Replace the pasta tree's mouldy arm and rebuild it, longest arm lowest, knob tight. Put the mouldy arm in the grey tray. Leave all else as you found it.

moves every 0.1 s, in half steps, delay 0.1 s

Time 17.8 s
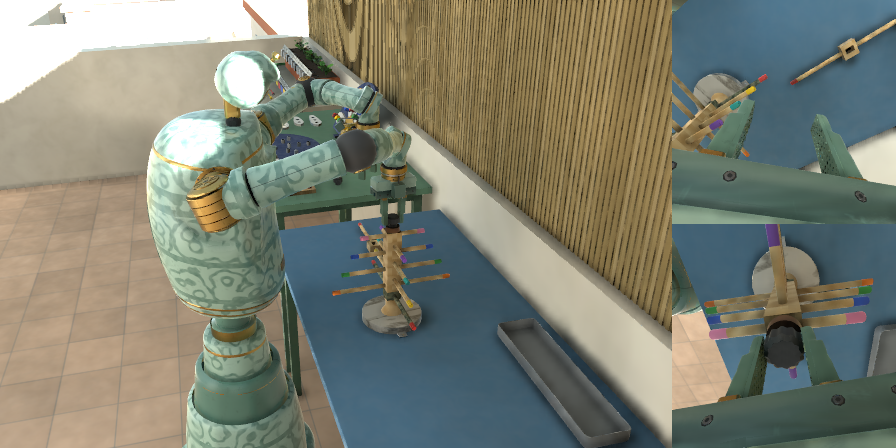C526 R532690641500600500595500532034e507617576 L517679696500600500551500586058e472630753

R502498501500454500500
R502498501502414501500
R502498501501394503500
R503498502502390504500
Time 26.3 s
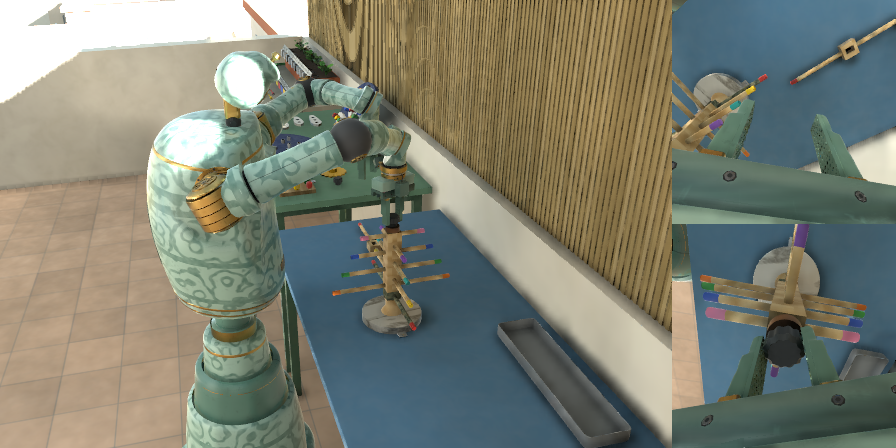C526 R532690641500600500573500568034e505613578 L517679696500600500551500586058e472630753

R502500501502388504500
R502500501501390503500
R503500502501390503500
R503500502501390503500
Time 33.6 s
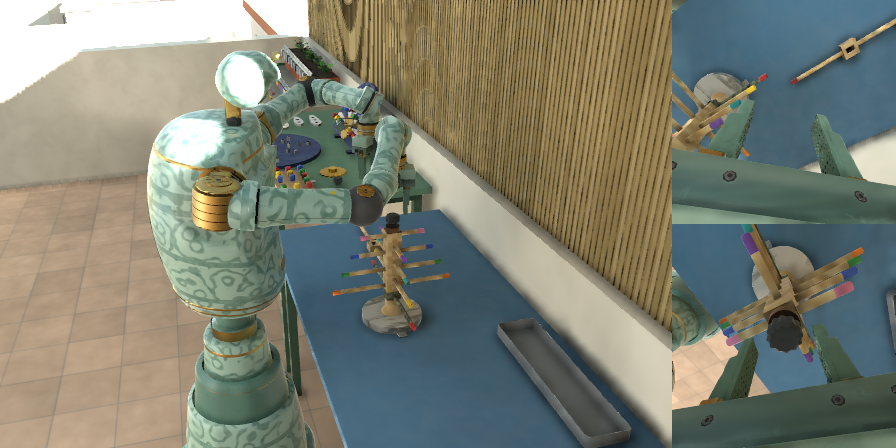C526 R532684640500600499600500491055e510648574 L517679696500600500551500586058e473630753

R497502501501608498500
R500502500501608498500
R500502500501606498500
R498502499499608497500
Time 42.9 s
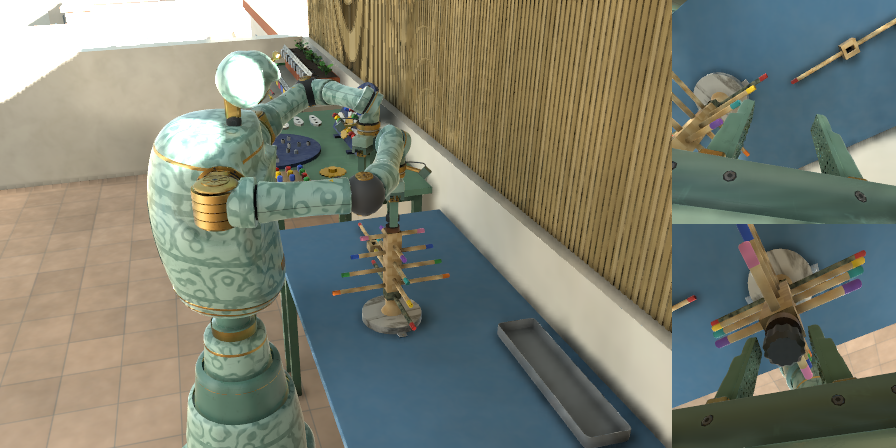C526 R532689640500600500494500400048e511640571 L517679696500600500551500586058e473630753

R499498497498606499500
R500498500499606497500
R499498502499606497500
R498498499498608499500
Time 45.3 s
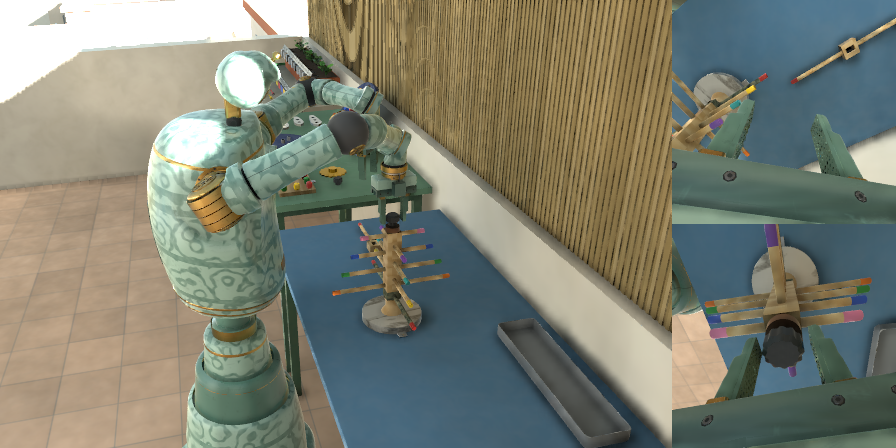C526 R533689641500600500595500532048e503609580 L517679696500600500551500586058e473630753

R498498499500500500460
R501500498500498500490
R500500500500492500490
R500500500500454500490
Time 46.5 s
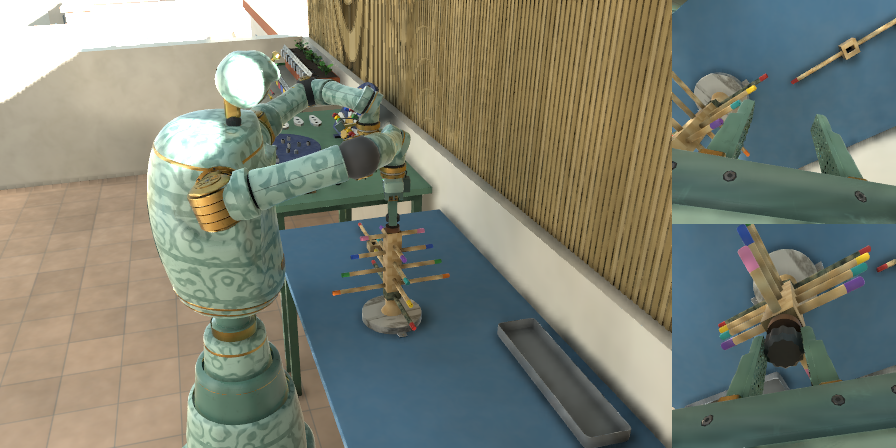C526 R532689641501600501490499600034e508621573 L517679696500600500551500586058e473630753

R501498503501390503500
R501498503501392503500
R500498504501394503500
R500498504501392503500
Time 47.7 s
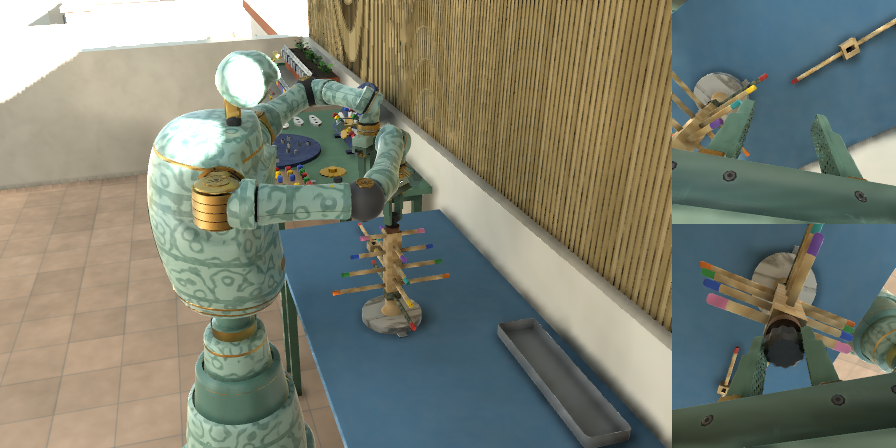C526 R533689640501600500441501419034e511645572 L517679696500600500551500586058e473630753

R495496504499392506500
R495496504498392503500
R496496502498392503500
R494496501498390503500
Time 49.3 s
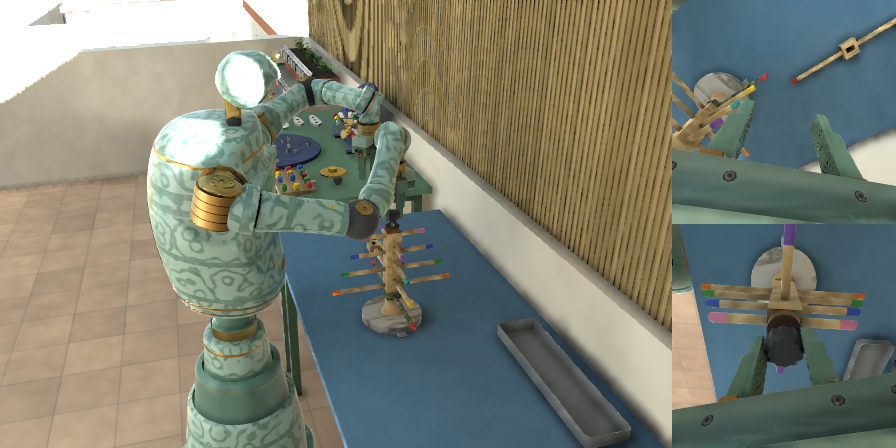C526 R532687640500600500587500550034e508658577 L517679696500600500551500586058e473630753

hold
R498480496500504500500
R495464492500508500500 L499498497
R488476481500516500500 L503500480
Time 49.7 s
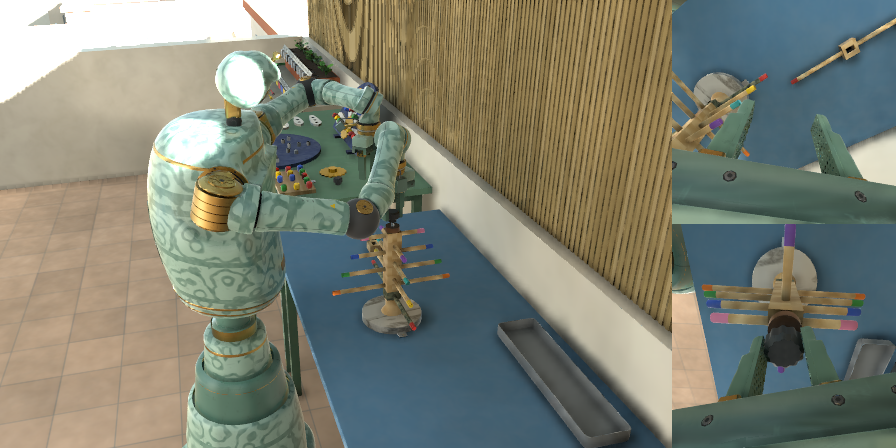C526 R532686640500600500587500549034e508656576 L517679696500600500551500586058e473630753

R480500467500526500500 L509502463
R477516458500534500500 L513500449
R473520455500538500500 L514500443
R472522454500538500500 L514502438
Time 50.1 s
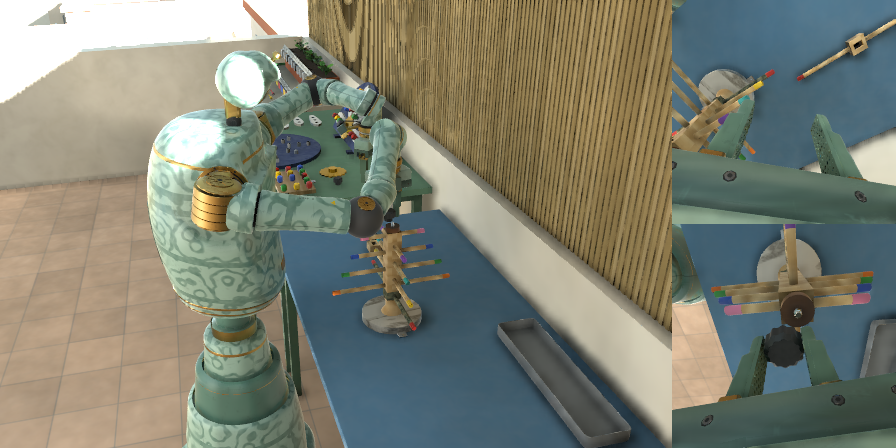C526 R528684634501600500595499533034e510653568 L519680689499600500551500586058e479628749

R473522455500538500500 L515502434
R473524455499540502500 L515502429
R473524455499540502500e493512451 L517502431
R474526458500538500500 L517502431
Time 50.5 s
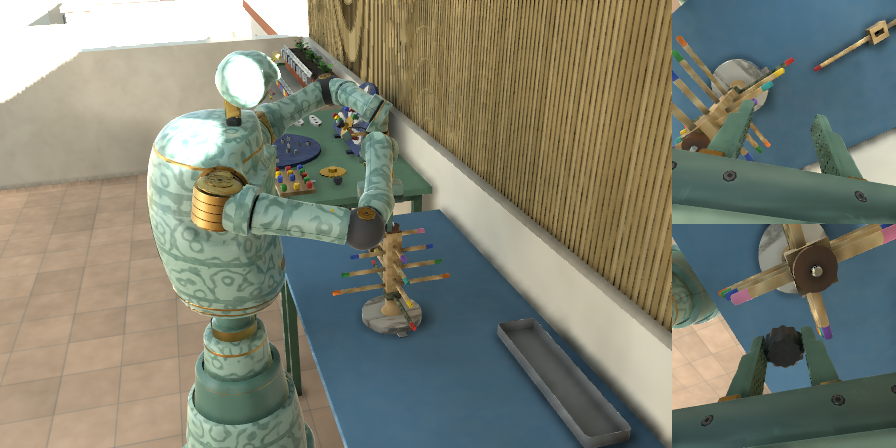C526 R523690625501600500600499504034e510654556 L522680675499600500551500586058e490625740

R475530464500538500500 L517502431
R479534469500538500500 L516502432
R483536471500538500500 L516502432
R483540473500538500500 L516502432
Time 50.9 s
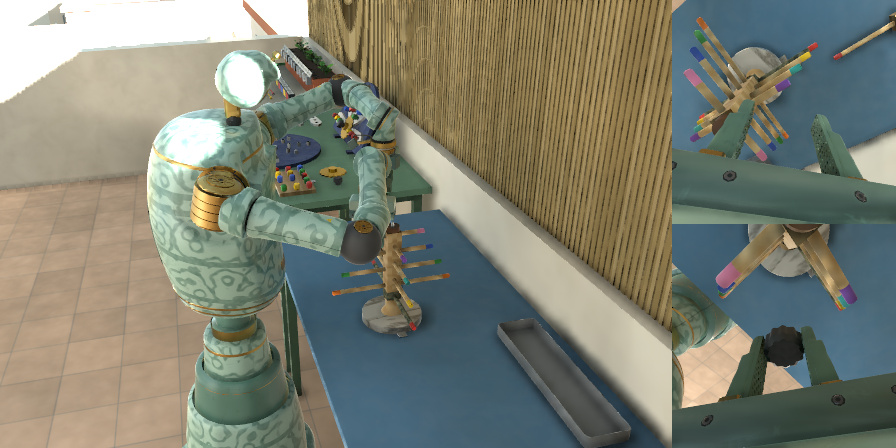C526 R518696616501600500597499475034e508658547 L526681660499600501551500586058e500623727

R485542479500538500500 L515500434
R487546483500540500500 L513500440498502499500
R490548487500540500500 L513500449
R490552489500538500500 L510502457
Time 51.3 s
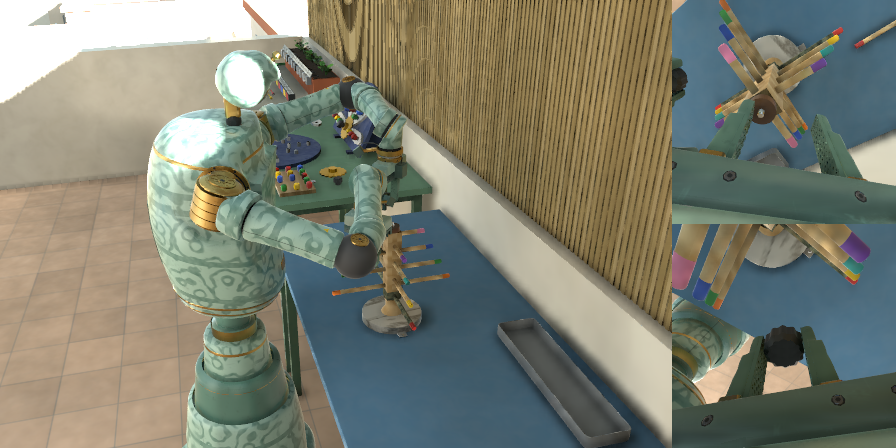C526 R515706612500600500585500447034e505662541 L529681646499600500551500586058e507622715

R494552491498538499500 L507500466
R495554490498538499500e482538491 L504500482
R494554491501538498500 L500500496
R493554493501540498500
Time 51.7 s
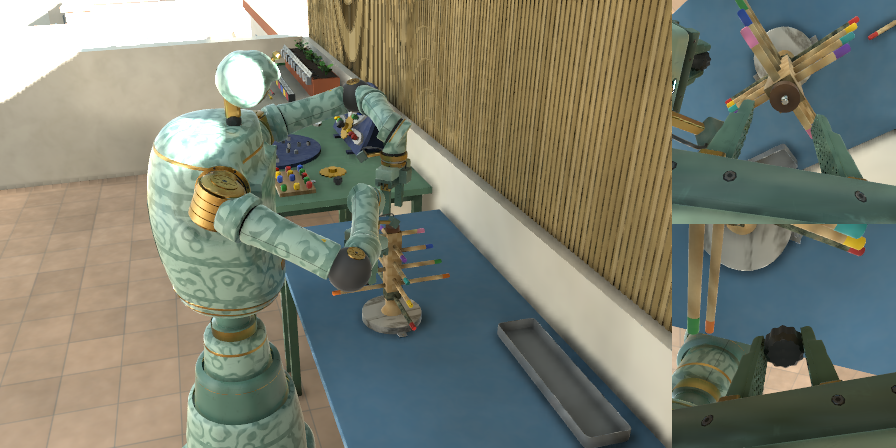C526 R514718609500600499566500425034e501669539 L531682639500600500552500586058e510622708

R494554491500538500500
R492554490500538500500
R492554490499538497500
R494552491499538497500
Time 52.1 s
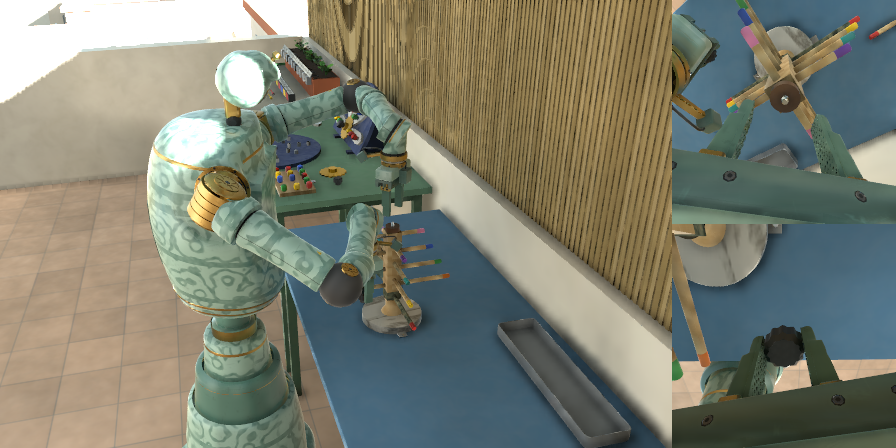C526 R512730607499600500541500409034e497677537 L531682639500600500552500586058e510622708

R494554491500538500500
R494554491500538500500
R491554492500538500500
R493554493501536498500
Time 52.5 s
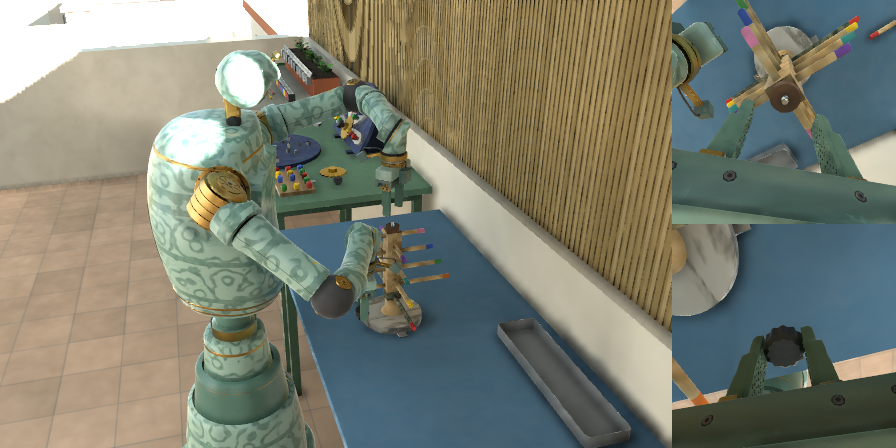C526 R511742605499600500513500401034e492683536 L531682639500600500552500586058e510622708

R494554494501532498500
R496554495500522500500
R498550496498510499500
R498528499
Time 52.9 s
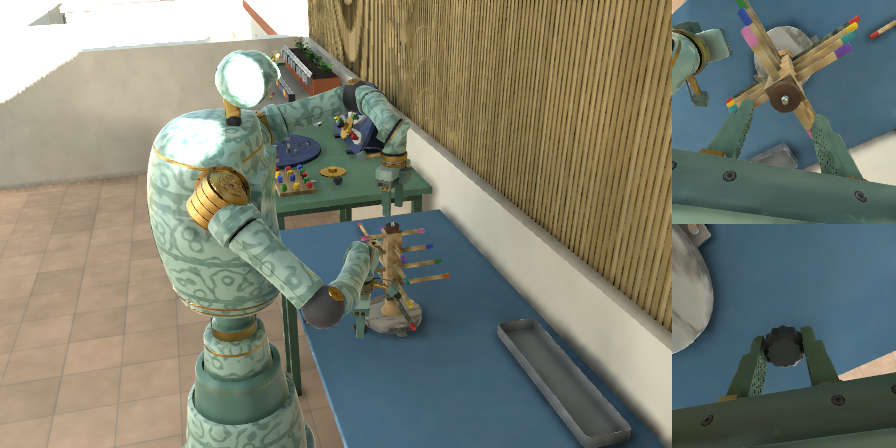C526 R510754604499600500490500400034e488689536 L531682639500600500552500586058e510622708

Re490512501
R499500502
R500500500
hold
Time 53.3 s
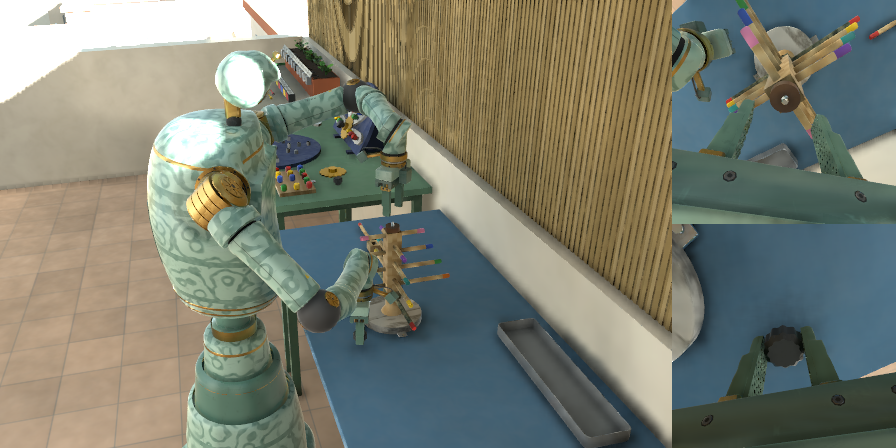C526 R510758604500600499489499401034e486692537 L531682639500600500552500586058e510622708

hold
R498510499 L500516500
R500522500 L499536502
R499526502 L499548502
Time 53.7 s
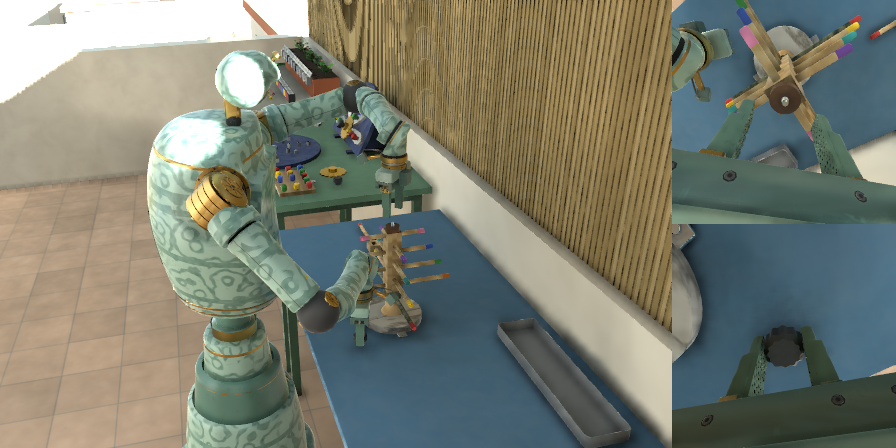C526 R510760604500600499489499401034e485692537 L531684639500600500552500586058e510623708

R500520500500502500522 L499548502
R500512500 L497542501
L497534501501500498500
L500518500
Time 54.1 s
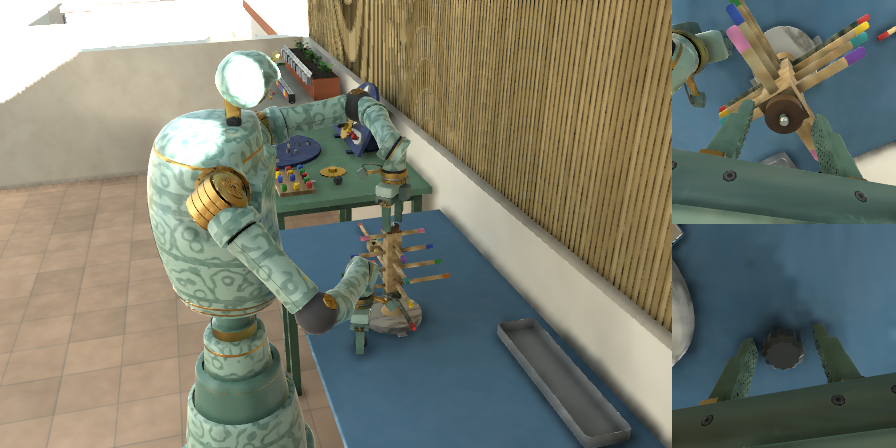C526 R510764604500600499488499401056e484694539 L531694639500600500552500586058e511630708

hold
hold
L499498502500500500489
hold
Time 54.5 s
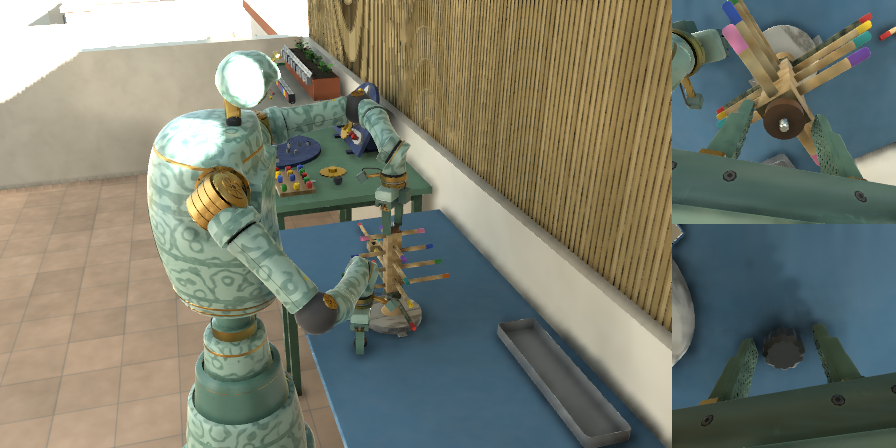C526 R510764604500600499488499401056e484694539 L531696639500600500552500586058e511631708

L498500499
L498500499
hold
L500498500500500500460
L500498500500500500460
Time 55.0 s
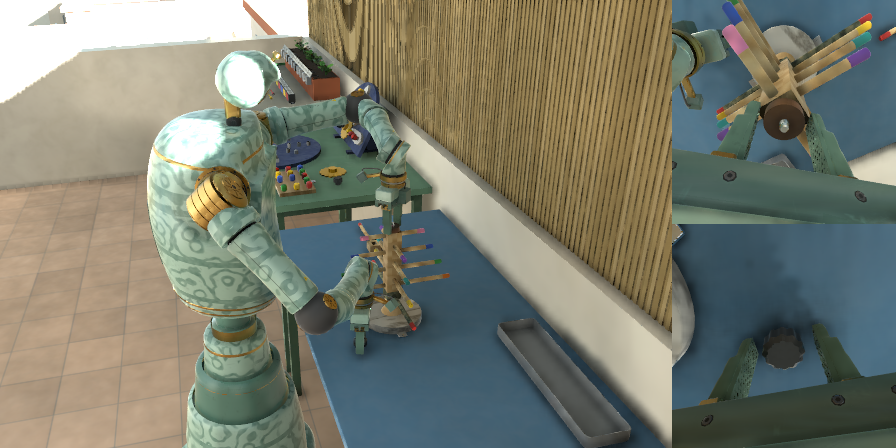C526 R510764604500600499488499401056e484694539 L531696639500600500552500586047e511631708

L500498500500500500490
L498500499500500500490
R498494499 L497500501500500500490
R500470500
R500444500
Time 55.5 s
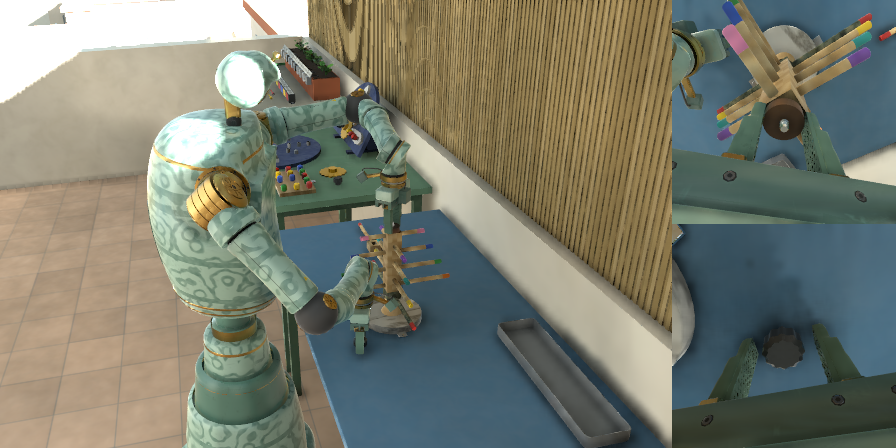C526 R510763604500600499488499401056e484694538 L531696639500600500552500586037e511631708

R499434502502508501500 L500498500
R497438505502516504500 L500494500
R498450508500526507500 L500474500
R496462510499532509500 L499452502
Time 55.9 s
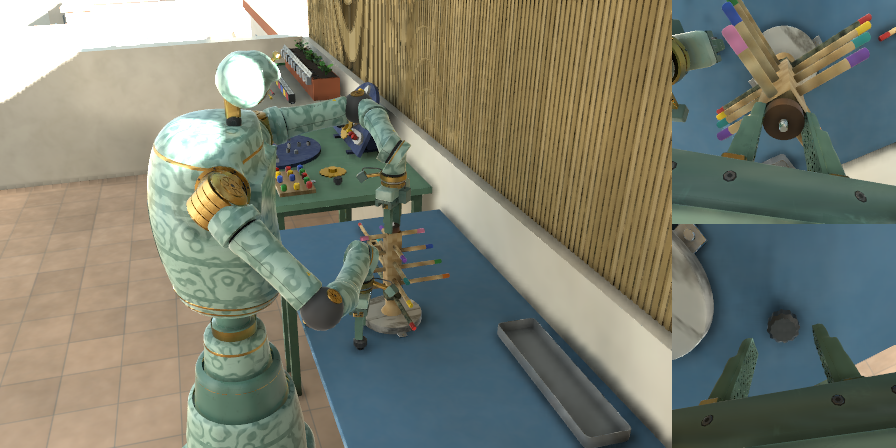C526 R510751604499600501483500402056e488689536 L531695639500600500552500586037e511631708

R494466513502536508500 L497446505
R494468513502536508500 L492456514
R494468513504536509500 L481490535
R494466513505536508500 L471526559
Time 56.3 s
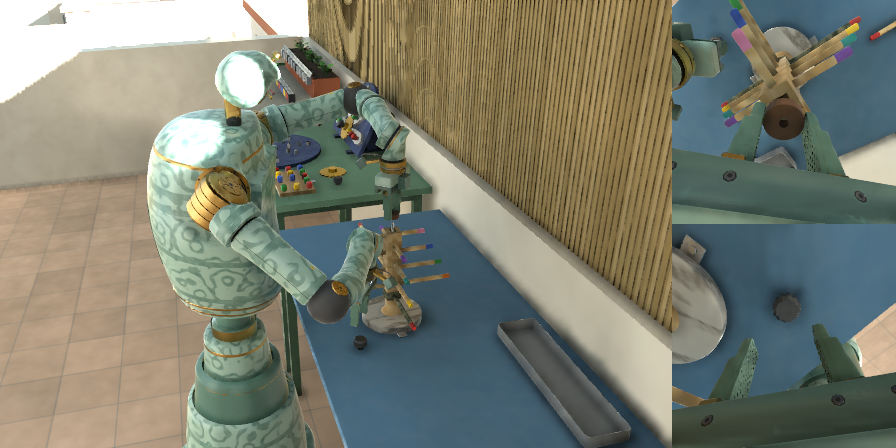C526 R509743607493600503458500409056e491685536 L531685641500600500552500586037e510624710

R494466513505538508500 L465548577
R496466514505538508500 L460556584e462546580
R496468514506536506500 L458560584
R497468512506536506500 L459562585
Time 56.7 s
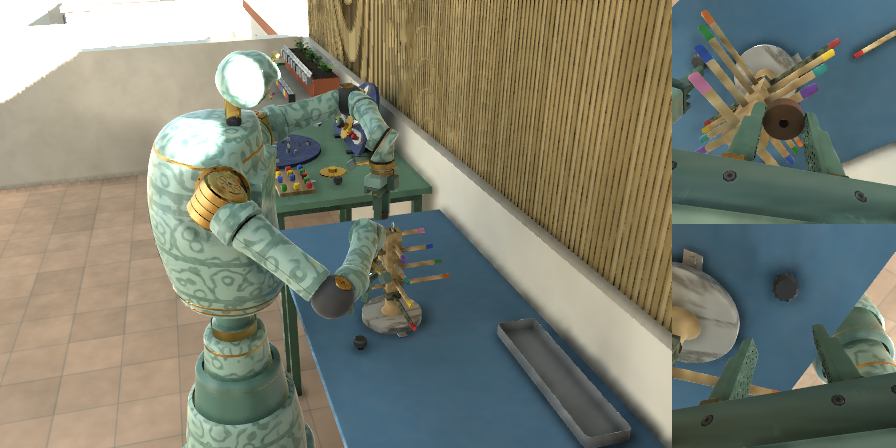C526 R508736610488599510434500425056e493682535 L524694656500600500552500586037e503630725

R495468511506536506500 L459560585
R496466514507536504500 L458562587
R496466514509536505500 L459562583
R497466512509536505500e499496490 L459562583
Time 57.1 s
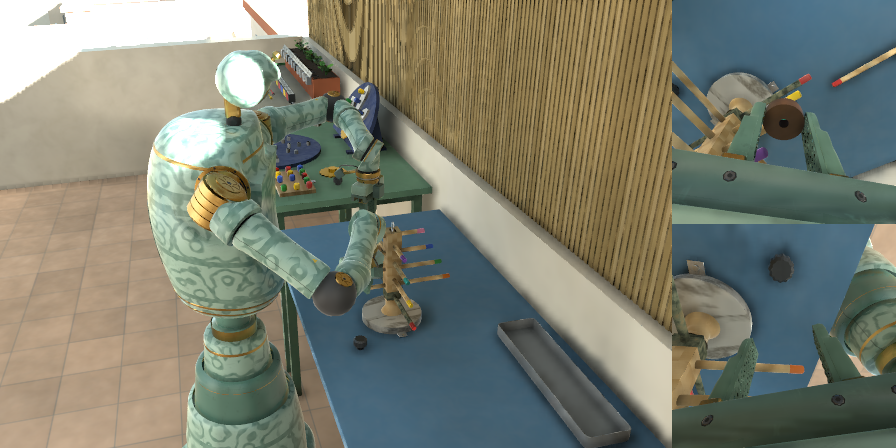C526 R507728613488598518416500446056e494679533 L515708674500600499552500586037e490640741

R497466512507536504500 L459564583503500499500
R498468515508536502500 L459566583
R498468515509536501500 L461564582
R499466513509538501500 L460566584
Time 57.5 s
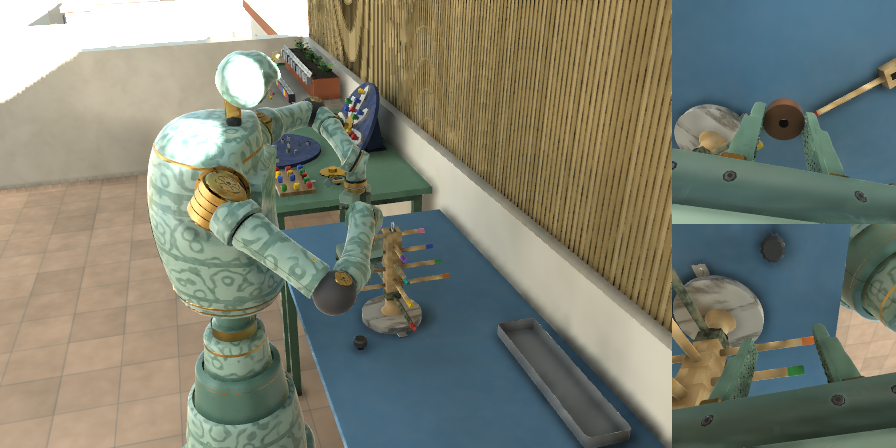C526 R507721616491596527404500470056e494677531 L507722692500600500552500586037e473646753

R500466512509538501500 L460566581
R499466513509536501503 L461566579
R499466513509536501500 L461566579
R501466514510536499500 L459568583
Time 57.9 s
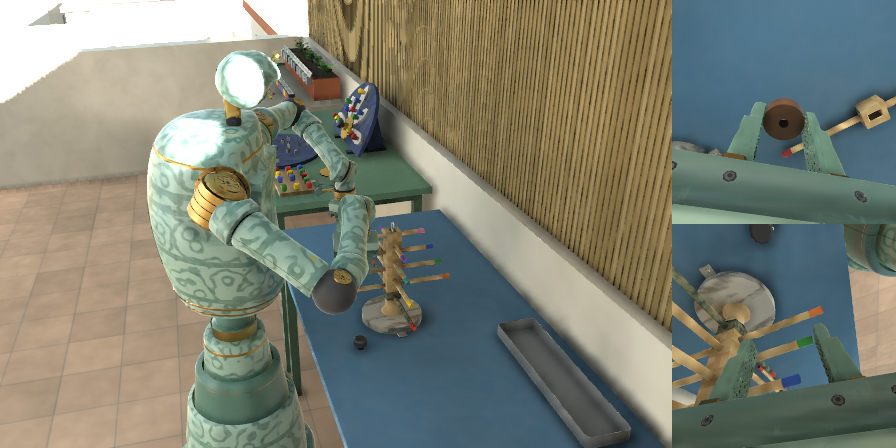C526 R507714619500594535400500498059e495675529 L499737710500600500552500586037e457648759

R503468514508536498500e502498501 L462568577
R504468512508536498500 L466570571
R505470515509536496500 L478564547502500501500
R508470517509536496500 L489550521
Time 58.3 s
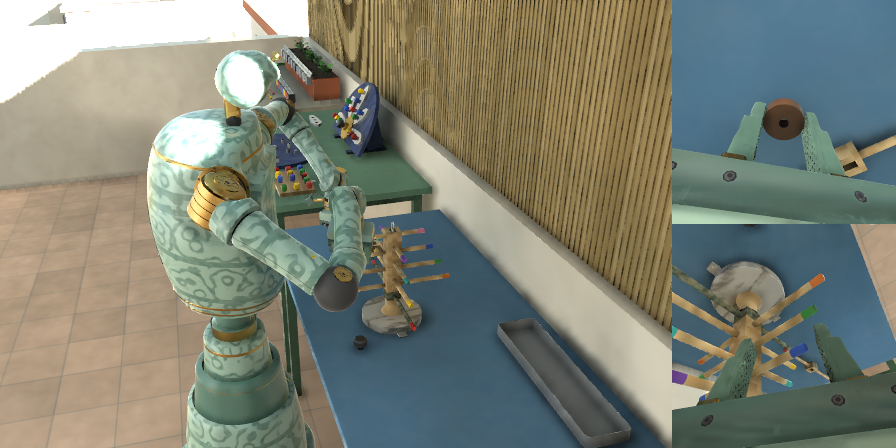C526 R507706621510591540403500526059e495673529 L491752726500600500551500586037e450648760

R511472516509538496500 L497528505
R511474516508538495500
R513474517509536494500
R516476519509536494500
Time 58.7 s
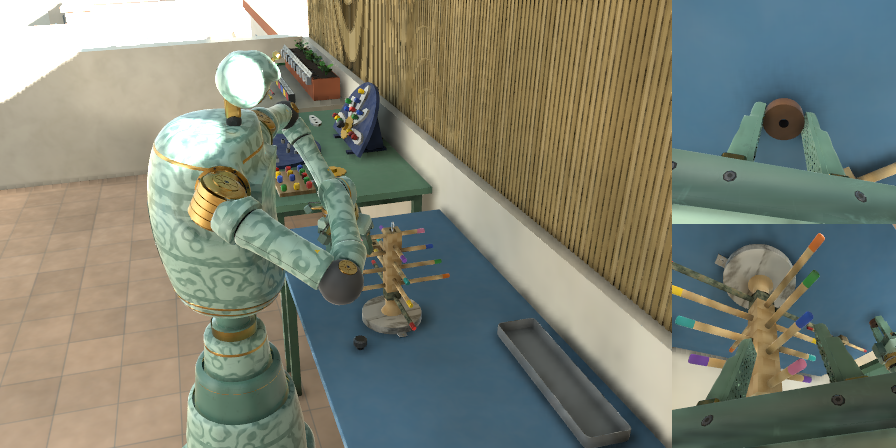C526 R510700625524588541414500551059e498671533 L489760729500600500552500586037e452650760

R518476520507536493500
R520478521507538493500e520488543
R520478521507538493500e520488548
R520480521505536491500
